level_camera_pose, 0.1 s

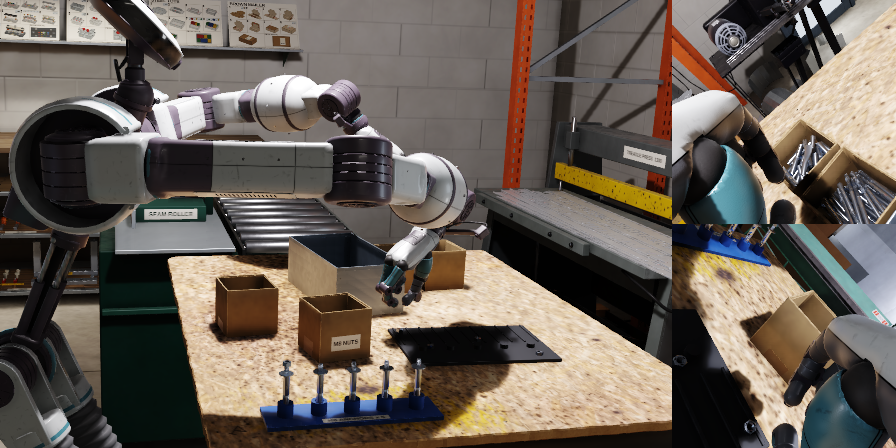R 150 554 1760, -18 98 0, -71 -13 -69, 8, tips 24 38 133, 26 79 135, 9 54 93. L 130 393 2149, 0 100 0, -100 0 0, 8, tips 24 -38 133, 26 -79 136, 9 -54 93. Base. Camera 615, 1 21 98, 100 -4 0
R537639690482598500429487431008t500500500i500500500m500500500 L533598787500600500400500500008t500500500i500500500m500500500 B500500500

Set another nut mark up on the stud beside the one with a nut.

R537639690483598500429487431008t500499500
